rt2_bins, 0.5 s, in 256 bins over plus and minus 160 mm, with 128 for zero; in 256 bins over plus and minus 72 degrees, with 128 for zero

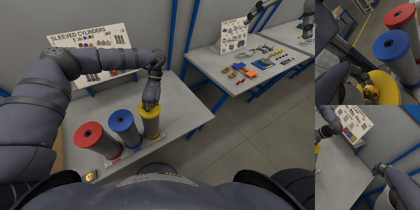R 502 -361 1367, -1 0 -100, 71 70 0, 96, tips 15 -32 111, 21 124 112, 4 125 112, -12 126 109, -30 121 88. L 426 41 1068, -1 -1 -100, 96 -27 0, 26, tips 20 -26 124, 23 -68 125, 6 -68 125, -10 -40 60, -21 -40 55. Base. Head 0 55. Camera 123 -2 1505, 57 0 -82, 0 -100 0

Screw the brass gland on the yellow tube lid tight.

0 128 128 128 128 128 128 0 128 128 128 128 128 128 128 128 128 128 128 128 128 128 128 128 128 128 128 128 106 227 126 130 128 128 127 128 128 128 128 128 126 125 128 127 126 128 128 128 128 128
